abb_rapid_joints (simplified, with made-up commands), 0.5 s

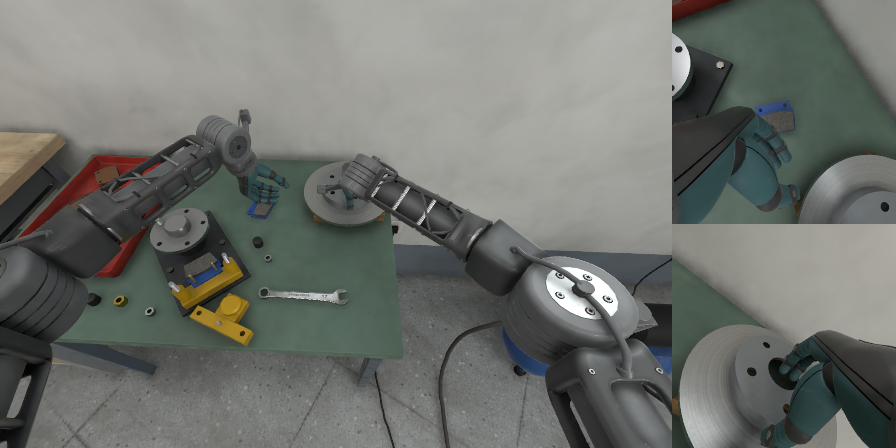R joints 86 5 -97 50 55 -50 56, 759 6 80, 14 1 -99, 99 9 14, 68, tips 15 6 124, 24 88 126, 6 88 126, -10 40 66. L joints 84 31 -84 61 81 -73 125, 732 188 117, 27 -68 -68, -11 -72 68, 28, tips 15 -25 124, 21 -69 125, 4 -69 125, -12 -69 122. Torso joints 288. Base. Camera 234 5 625, 61 4 -79, 7 -100 0
T_ROB_R: MoveAbsJ [85.5,4.8,-97.5,49.9,55.0,-50.1,56.2], v10, fine, tool0;
T_ROB_R: g_MoveTo 67.6;
T_ROB_R: Set_thumb [14.6,5.7,124.5];
T_ROB_R: Set_index [23.9,88.4,125.6];
T_ROB_R: Set_middle [5.8,88.2,125.5];
T_ROB_R: Set_ring [-9.8,40.5,65.8];
T_ROB_L: MoveAbsJ [84.3,31.1,-83.6,60.9,81.4,-73.3,125.2], v10, fine, tool0;
T_ROB_L: g_MoveTo 28.4;
T_ROB_L: Set_thumb [14.6,-25.4,124.2];
T_ROB_L: Set_index [21.4,-68.8,124.8];
T_ROB_L: Set_middle [4.3,-68.8,124.8];
T_ROB_L: Set_ring [-12.3,-69.0,121.9];
Set_torso [288.2];
Set_base [0.0,0.0,0.0];

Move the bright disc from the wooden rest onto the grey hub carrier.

T_ROB_R: MoveAbsJ [84.4,4.2,-98.4,48.8,54.2,-48.7,57.1], v30, fine, tool0;
T_ROB_R: g_MoveTo 59.7;
T_ROB_R: Set_thumb [14.6,9.8,124.5];
T_ROB_R: Set_index [23.9,84.4,125.6];
T_ROB_R: Set_middle [6.8,83.2,125.5];
T_ROB_R: Set_ring [-9.8,40.9,65.5];
T_ROB_L: MoveAbsJ [84.2,31.1,-83.6,60.9,81.4,-73.2,125.2], v10, fine, tool0;
T_ROB_L: g_MoveTo 28.6;
T_ROB_L: Set_thumb [14.8,-25.2,124.2];
T_ROB_L: Set_middle [4.5,-68.9,124.8];
Set_base [0.0,0.1,0.0];
